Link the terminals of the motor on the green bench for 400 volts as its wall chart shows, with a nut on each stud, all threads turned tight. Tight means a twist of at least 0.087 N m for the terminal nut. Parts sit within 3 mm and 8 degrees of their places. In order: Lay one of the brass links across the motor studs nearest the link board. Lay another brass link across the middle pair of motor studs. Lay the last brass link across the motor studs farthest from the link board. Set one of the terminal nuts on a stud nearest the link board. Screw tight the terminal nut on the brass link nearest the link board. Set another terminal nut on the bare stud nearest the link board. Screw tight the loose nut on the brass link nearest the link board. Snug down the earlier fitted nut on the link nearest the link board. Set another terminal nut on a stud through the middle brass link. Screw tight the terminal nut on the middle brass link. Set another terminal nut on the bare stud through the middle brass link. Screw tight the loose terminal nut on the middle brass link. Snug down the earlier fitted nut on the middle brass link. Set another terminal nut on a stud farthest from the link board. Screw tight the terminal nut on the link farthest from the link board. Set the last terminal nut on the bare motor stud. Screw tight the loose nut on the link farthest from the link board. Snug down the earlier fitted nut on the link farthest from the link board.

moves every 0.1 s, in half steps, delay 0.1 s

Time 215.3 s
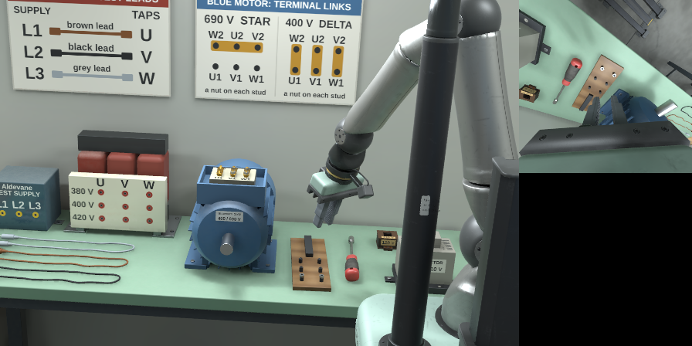C519 R544665630479594526422500437020e591542566

R509536497503470503500e500506535
R509538497503472503500e505508541
R505538497503476503500
R506538500501480502500
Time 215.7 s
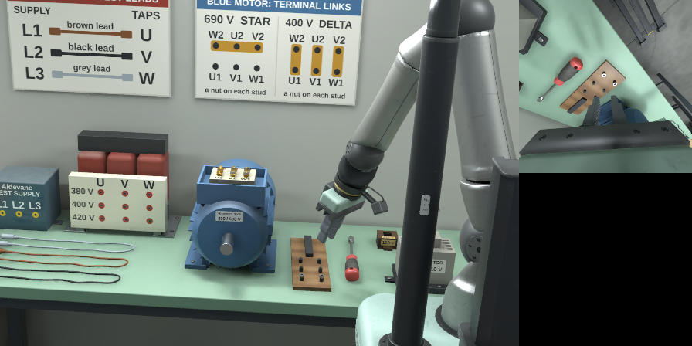C519 R546674629471593522439500421020e593544576

R502538499501482502500
R502540499502484501500
R502538501502488501500
R500536500
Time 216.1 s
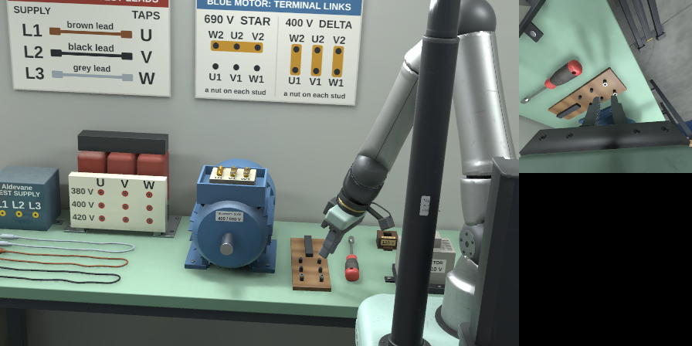C519 R547682629468593520448501415020e600549592

R500528500499498502500
R498520499
R498512499
R500508500
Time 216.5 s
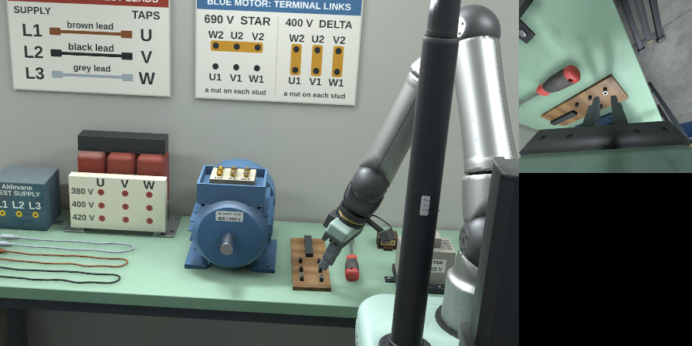C519 R547688629467592520449500414020e604553601

R500504500
R500504500
hold
hold
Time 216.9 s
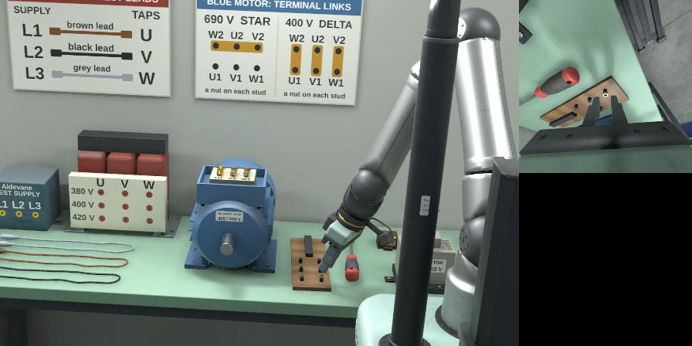C519 R547689629467592520449500414020e604554602

R500502500
R495514503
R493524504500502500500e509526540
R493524504
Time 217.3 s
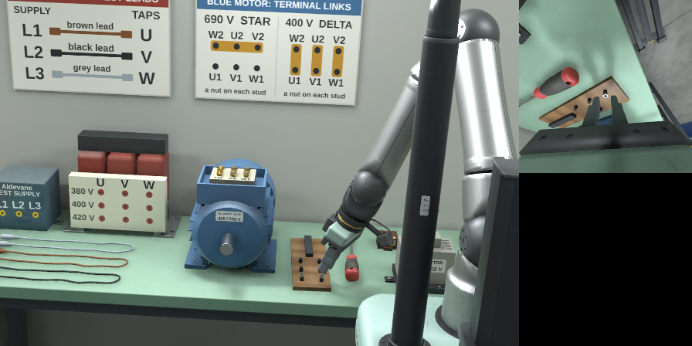C519 R546692629467592520449500414020e605557607

R494516505
R495510503
R498506501
hold
